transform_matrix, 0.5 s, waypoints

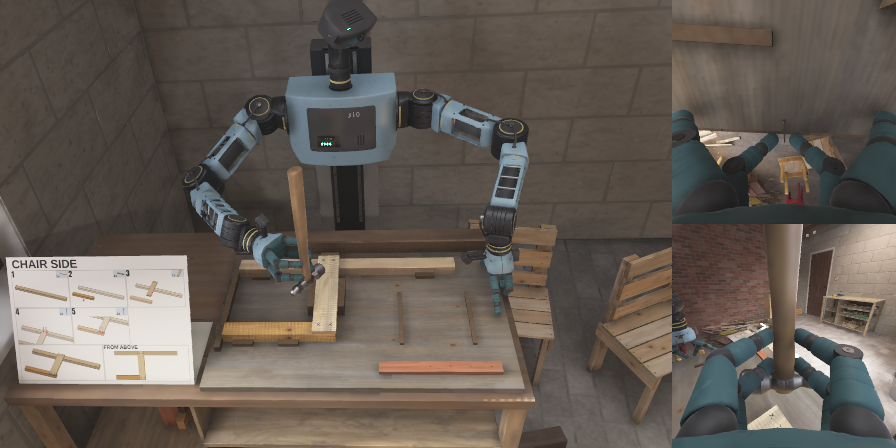R 674 -74 240, 60 80 1, 80 -60 2, 16, tips 19 -16 130, 19 16 131, -19 17 131, -19 -17 130. L 535 396 25, 0 8 -100, -100 -3 0, 112, tips 19 92 115, 19 -92 115, -19 -14 131, -19 14 131. Base. Camera 1608 74 1083, -79 -6 -61, -3 100 -6
right matrix: -0.018 0.798 0.602 0.674 0.002 -0.603 0.798 -0.074 1.000 0.016 0.009 0.240; gripper: 0.016; thumb: 0.019 -0.016 0.130; index: 0.019 0.016 0.131; middle: -0.019 0.017 0.131; ring: -0.019 -0.017 0.130
left matrix: 0.028 -1.000 0.000 0.535 -0.996 -0.028 0.085 0.396 -0.085 -0.002 -0.996 0.025; gripper: 0.112; thumb: 0.019 0.092 0.115; index: 0.019 -0.092 0.115; middle: -0.019 -0.014 0.131; ring: -0.019 0.014 0.131
base: 0.000 0.000 0.000

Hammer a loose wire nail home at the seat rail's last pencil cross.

right matrix: -0.018 0.798 0.602 0.673 0.000 -0.603 0.798 -0.074 1.000 0.014 0.011 0.241; gripper: 0.001; thumb: 0.019 0.008 0.118; index: 0.018 -0.021 0.107; middle: -0.020 -0.020 0.107; ring: -0.020 0.020 0.107
left matrix: 0.028 -1.000 0.003 0.535 -0.996 -0.028 0.085 0.395 -0.085 -0.005 -0.996 0.022; index: 0.019 -0.091 0.115
